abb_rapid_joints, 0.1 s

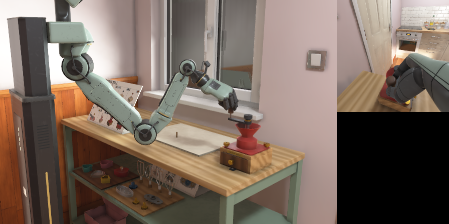R joints 34 39 115 -9 -105 54, 632 -365 245, 57 7 -82, 13 -99 0, 6, tips 19 38 148, 21 73 150, 8 54 76, -13 52 68. Torso joints 512. Base. Camera -444 -1419 573, 56 80 -23, 82 -57 0
MoveAbsJ [33.9,38.6,115.3,-9.0,-104.8,54.4], vmax, fine, tool0;
g_MoveTo 5.8;
Set_thumb [19.4,38.3,148.0];
Set_index [21.2,72.5,149.5];
Set_middle [8.4,53.9,75.7];
Set_ring [-13.3,52.1,67.7];
Set_torso [511.7];
Set_base [0.0,0.0,0.0];

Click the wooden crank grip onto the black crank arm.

MoveAbsJ [33.9,38.1,115.2,-8.9,-104.3,54.5], vmax, fine, tool0;
g_MoveTo 0.0;
Set_thumb [23.8,73.7,132.8];
Set_index [28.1,38.3,133.1];
Set_middle [8.3,54.0,75.9];
Set_ring [-13.3,52.2,67.7];
Set_base [0.1,0.0,0.0];
